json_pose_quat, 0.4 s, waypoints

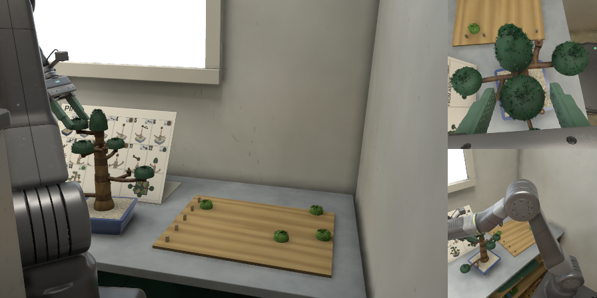R 540 141 294, -11 -60 -79, -98 19 0, 63. Base. Camera -518 -308 555, 95 5 -29, 6 -100 2
{"arm": {"position": [0.540, 0.141, 0.294], "rotation": [0.250, 0.602, -0.729, 0.208], "gripper": 0.063}, "base": [0.000, 0.000, 0.000]}

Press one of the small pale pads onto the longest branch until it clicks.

{"arm": {"position": [0.541, 0.143, 0.305]}}
